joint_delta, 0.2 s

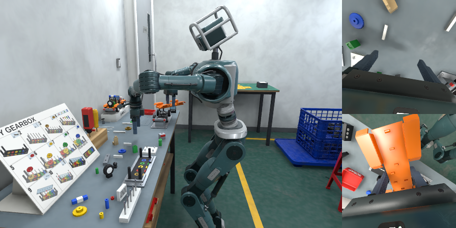R joints 98 77 -103 134 -92 85 12, 317 -287 922, 0 0 -100, -71 71 0, 58. L joints 97 35 -110 101 -87 73 72, 455 136 879, 0 -1 -100, 13 -99 1, 108. Torso joints 373. Base. Camera 109 1283 1298, 12 -95 -27, -99 -13 -1

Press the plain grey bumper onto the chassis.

R489480503499493494405490 L496560493473497503429500
